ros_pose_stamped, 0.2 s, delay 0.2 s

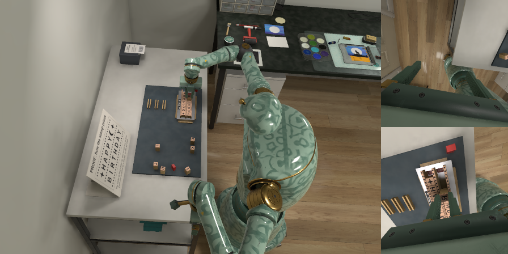R 444 -387 899, 0 0 -100, -100 -8 0, 19. L 349 307 1011, 0 -1 -100, 0 -100 1, 110. Base. Camera 397 752 2165, 1 -59 -80, -99 -11 7
right_pose: {position: {x: 0.4444, y: -0.3869, z: 0.8988}, orientation: {x: -0.736, y: 0.677, z: 0.000, w: 0.002}}
right_gripper: {position: 0.0188}
left_pose: {position: {x: 0.3486, y: 0.3068, z: 1.0112}, orientation: {x: 1.000, y: 0.002, z: 0.002, w: 0.003}}
left_gripper: {position: 0.1100}
base: {forward: 0.0000, left: 0.0000, turn_left: 0.000}

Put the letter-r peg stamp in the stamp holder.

right_pose: {position: {x: 0.4443, y: -0.3867, z: 0.8824}, orientation: {x: -0.737, y: 0.676, z: 0.000, w: 0.003}}
right_gripper: {position: 0.0000}
left_pose: {position: {x: 0.3487, y: 0.3069, z: 1.0110}, orientation: {x: 1.000, y: 0.002, z: 0.002, w: 0.003}}
base: {forward: 0.0000, left: 0.0002, turn_left: 0.000}
